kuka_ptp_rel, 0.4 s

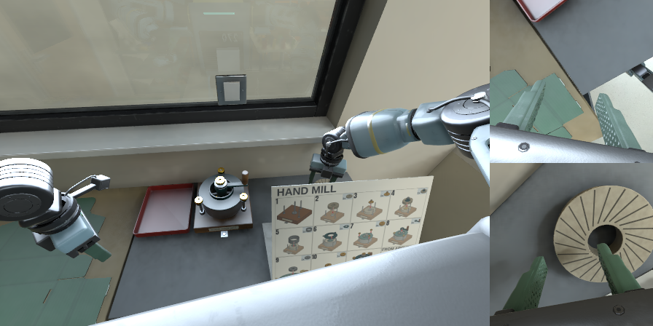R joints 109 40 -144 74 -64 48 -128, 503 -399 858, -2 -1 -100, -53 -85 1, 60. L joints 128 56 -132 128 91 -67 13, 346 272 1000, 1 0 -100, -80 -61 -1, 60. Torso joints 508. Base. Head -12 45. Camera 106 -17 1435, 69 -15 -71, -21 -98 0

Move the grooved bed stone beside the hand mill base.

R: PTP_REL {A1 -1.03, A2 0.07, A3 0.86, A4 -0.62, A5 -0.58, A6 0.00, A7 0.01}
L: PTP_REL {A1 0.08, A2 0.06, A3 0.02, A4 0.03, A5 0.01, A6 -0.04, A7 -0.02}
